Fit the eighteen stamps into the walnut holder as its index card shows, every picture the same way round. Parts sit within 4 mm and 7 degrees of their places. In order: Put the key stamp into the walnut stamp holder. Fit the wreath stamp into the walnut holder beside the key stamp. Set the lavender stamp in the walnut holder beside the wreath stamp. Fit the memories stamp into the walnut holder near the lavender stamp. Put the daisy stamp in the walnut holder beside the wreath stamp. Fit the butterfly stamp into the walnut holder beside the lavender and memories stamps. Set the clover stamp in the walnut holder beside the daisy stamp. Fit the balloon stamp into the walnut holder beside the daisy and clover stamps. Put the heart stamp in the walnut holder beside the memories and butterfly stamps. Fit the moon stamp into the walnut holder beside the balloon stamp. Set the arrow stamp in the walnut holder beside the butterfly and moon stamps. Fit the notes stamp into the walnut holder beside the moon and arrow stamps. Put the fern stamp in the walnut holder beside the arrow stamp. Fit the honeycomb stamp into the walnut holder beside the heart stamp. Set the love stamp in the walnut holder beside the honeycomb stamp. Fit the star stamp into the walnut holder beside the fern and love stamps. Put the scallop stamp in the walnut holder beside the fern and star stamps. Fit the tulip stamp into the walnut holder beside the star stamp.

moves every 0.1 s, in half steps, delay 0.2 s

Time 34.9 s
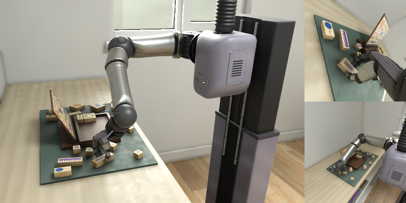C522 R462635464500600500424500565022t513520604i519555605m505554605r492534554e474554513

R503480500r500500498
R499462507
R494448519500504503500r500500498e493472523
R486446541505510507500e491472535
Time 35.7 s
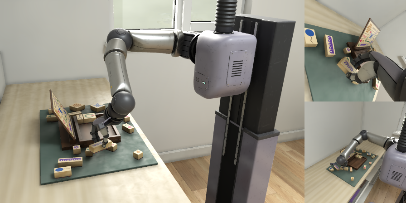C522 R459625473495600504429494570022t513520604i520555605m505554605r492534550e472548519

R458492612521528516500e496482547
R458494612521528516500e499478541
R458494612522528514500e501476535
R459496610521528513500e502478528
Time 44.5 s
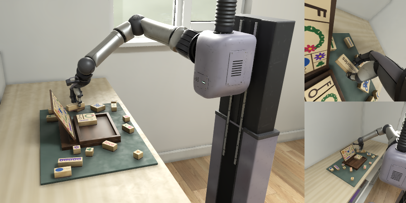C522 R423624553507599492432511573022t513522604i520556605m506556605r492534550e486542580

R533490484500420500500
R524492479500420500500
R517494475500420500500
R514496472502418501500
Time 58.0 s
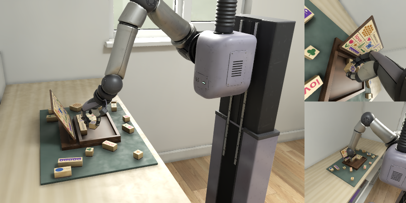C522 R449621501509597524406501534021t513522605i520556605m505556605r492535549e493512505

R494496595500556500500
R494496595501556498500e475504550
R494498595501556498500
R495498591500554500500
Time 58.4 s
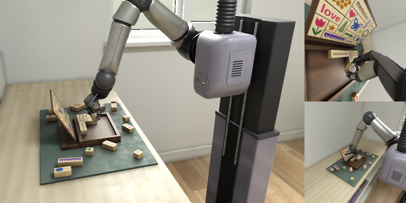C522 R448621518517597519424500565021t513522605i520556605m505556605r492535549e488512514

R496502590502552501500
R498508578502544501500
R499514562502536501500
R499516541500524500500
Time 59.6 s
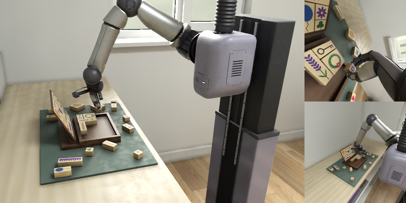C522 R446625544525597508467500594021t513522605i520556605m505556605r492535549e480517529

R501516498
R501520498e492516488
R501524498
R503520497
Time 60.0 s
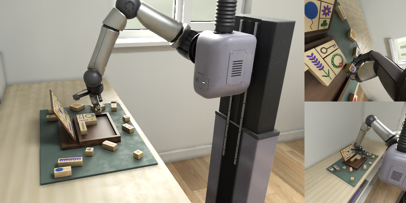C522 R446628544524597509465500594021t513522605i520556605m505556605r492535549e480519528

R501514498
R497508500
R493502502
hold
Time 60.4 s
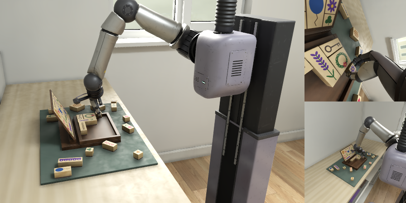C522 R446631544524597509465500594021t513522605i520556605m505556605r492535549e478522526

hold
hold
Rt500506499i500498500m500497500
Rt500502500i500499500m500499500
Rt500499500i500501500m500501500
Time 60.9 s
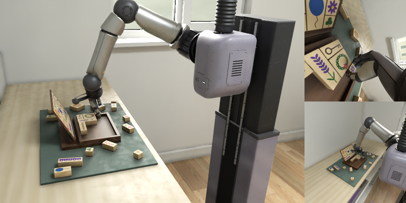C522 R445631544524597509465500594021t513522605i519556605m505556605r492535549e478522526

Rt500498500i500502500m500502500
Rt500497500i500504500m500504500
Rt500496500i500505500m500505500
Ri500506500r500499503
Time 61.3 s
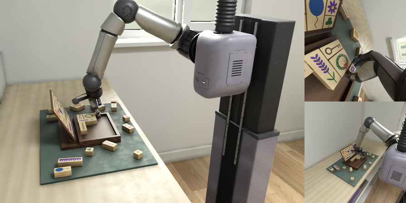C522 R445631544524597509465500594024t512520605i520557605m505557606r492535549e478522526

Ri500505500r500499504
Ri500504500r500499505
hold
R501496498i501501500r500500502
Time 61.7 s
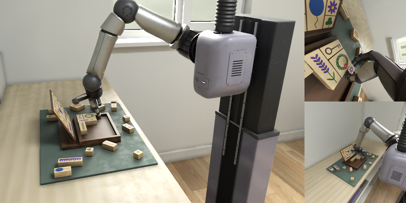C522 R445631544524597509465500594033t512517605i519563605m505562606r492534551e478522526

R501484498i500498500
R500470503500498500500t500497500i500501500m500504500r500500501
R499464520499490504500t500488500i500510500m500512500
R497466540495482509500t500485500i500513500m500514500
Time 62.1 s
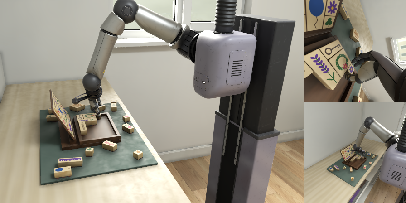C522 R445631544524597509465500594034t512516605i520564605m505562606r492534555e478522527

R493478568492470515500
R490492587491462519500e515478498
R492504588490460518500e505496486
R494508580490462515500e499500520
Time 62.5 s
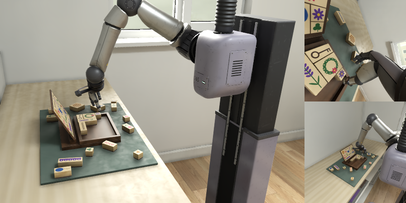C522 R443625551518598509455500589059t512503605i520575606m505575606r492534555e481516530

R496512574489466512500e498498594
R495516570488468511500e507502647
R492518564488470514500e518508656
R495516546491476511500e519516621
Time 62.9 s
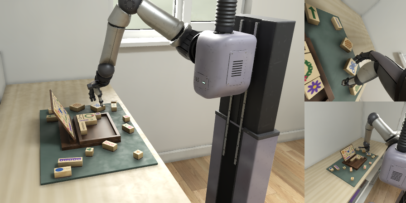C522 R441627566507600506436500577063t512501605i520577605m505576606r492534555e482515535

R498514527496484507500e514516578
hold
hold
hold
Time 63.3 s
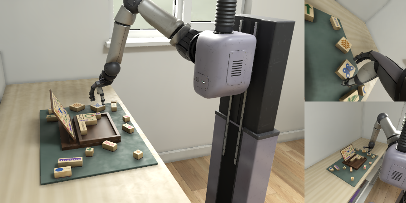C522 R440630576501600500425500566063t512501605i520577605m505576606r492534555e484517557

hold
R500508500
R500518500
R500524500
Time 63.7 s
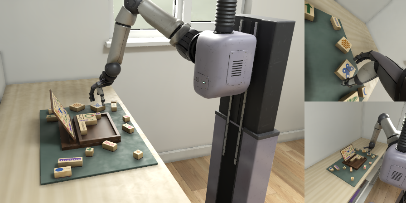C522 R440631576500600500424500565063t512501605i520577605m505576606r492534555e484517559

R500522500
R501514498
R501508498t501501500i500496500m500496500
R501502498t501502500m500495500
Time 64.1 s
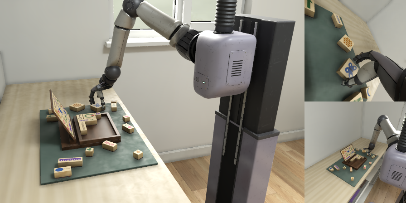C522 R439635576500600500424500565063t512501605i520577605m505576606r492534555e483521560

Ri500496500
Rt500502500i500496500m500495500
Rt500502500i500496500m500495500
Ri500496500m500495500
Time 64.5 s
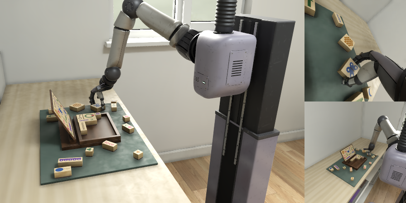C522 R440636576500600500424500565057t513503605i520573605m505572606r492534555e483522560

Rt500502500i500495500m500494500
Rt500502500i500495500m500494500
Ri500495500m500497500
Rt500498499i500495500m500500499
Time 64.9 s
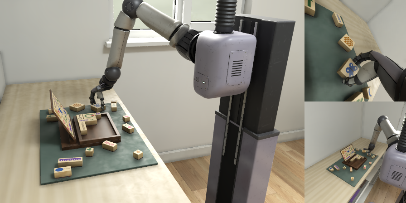C522 R440636576500600500424500565050t513504605i520567605m505566606r492534555e483522560

Rt500501500i500499500m500497499
Rt500507500i500498499m500495498r500500498
Rm500495499
Rt500508500r500500497
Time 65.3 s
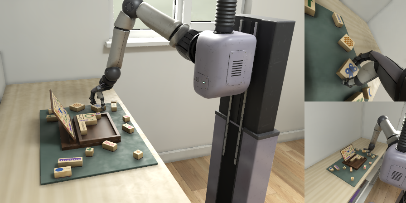C522 R440636576500600500424500565049t513502605i520564606m505564605r492534555e483522560

R501496498i500498500
R501484498r500500498
R503468497r500500498
R502450491498490499500
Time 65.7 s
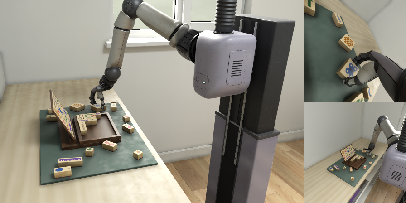C522 R440635576500600500424500565048t513504605i520565605m505564605r492534552e483522560

R502442483498478499500
R504448469497460497500r500501498
R504462456498444496500
R506478447497432495500
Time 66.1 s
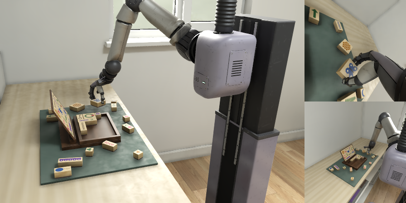C522 R440627574501600500419501559048t513504605i520565605m505564605r492534551e486515559

R506488441498426493500
R506494441498424493500
R506496441500424494500
R504496440500424494500
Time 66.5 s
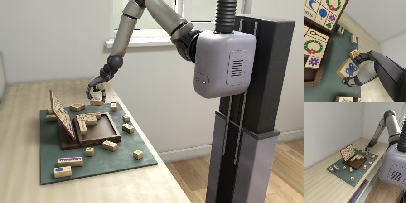C522 R441623565505600499402505520048t513504605i520565605m505564605r492535549e492511565

R504494440500426494500
R504494440501426493500
R507494440502426494500
R507496440502424494500
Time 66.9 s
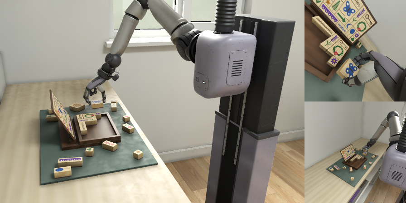C522 R441623555508600502404509474048t513504605i520565605m505564605r492535549e496513573

R507496440502424494500
R506496441504426495500
R506496441504426495500
R506494439505426497500e477526496
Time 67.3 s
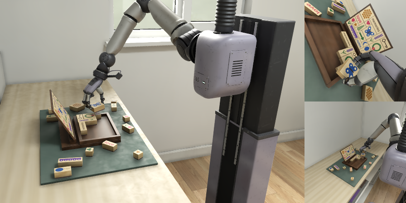C522 R443622544510599509427513433048t513504605i520565605m505564605r492535549e496517577

R507494440505424497500e472526489
R507494440505426497500
R507496440504426498500
R507496440506426500500
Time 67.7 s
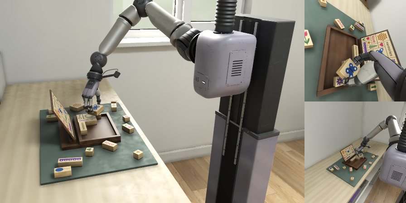C522 R443622534506599516466517408048t513504605i520565605m505564605r492535549e492522576

R509498441506428500500
R508500448506436500500
R507502458504446501500
R505506470502462501500
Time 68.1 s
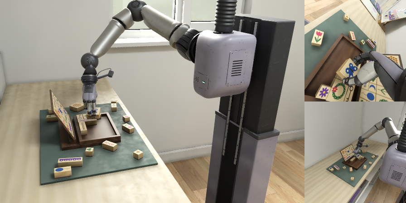C522 R444621524498598521510521403048t513504605i520565605m505564605r492535549e486526571

R504508480502478501500
R504506490500490500500
hold
hold
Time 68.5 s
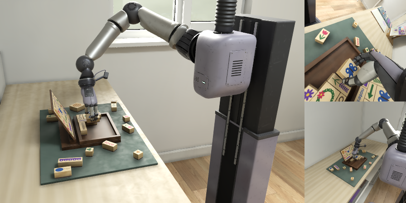C522 R445623519493597521531522408048t513504605i520565605m505564605r492535549e482528566

hold
R504504495502496501500
R506508490502494501500
R505514491
R502518494
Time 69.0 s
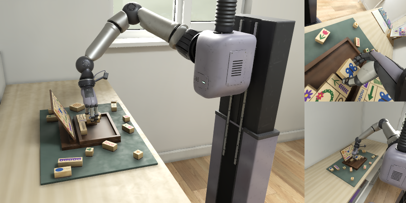C522 R445623518493598521533522408048t513504605i520565605m505564605r492535549e482528566

R501522498
R501526498
R501524498
R501522498
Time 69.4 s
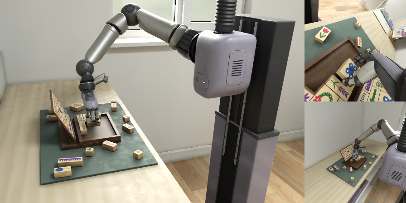C522 R445627517492597521535523409048t513504605i520565605m505564605r492535549e480530564

R497514500
R494506500
R494500500
hold
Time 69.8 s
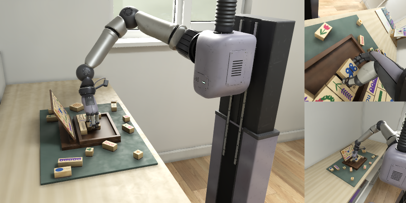C522 R445631517492597521535523409048t513504605i520565605m505564605r492535549e479533563

hold
hold
Rt500503500i500499500m500497500
Rt499500500i500499500m500499500
Rt500498500i500502500m500502500
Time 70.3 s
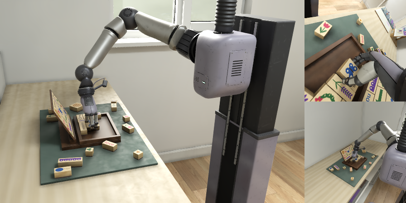C522 R444631517492597521535523409048t513504605i520565605m505564605r492535549e479533563

Rt500497500i500503500m500503500
Rt500497500i500505500m500504500
Rt500496500i500504500m500504500
Rt500498500i500506500m500506500r500500501
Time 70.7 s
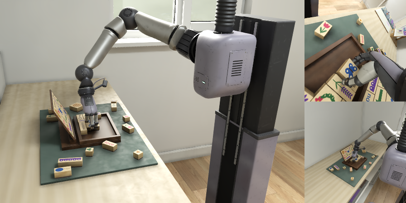C522 R444631517492597521534523409052t513502604i520566605m505566605r492535549e479533563

Rt500502500i500506500m500507500r500499504
R501492498t500505500r500499505
R503478497
R504470480498504499500t500507500i500494500m500495500r500500503
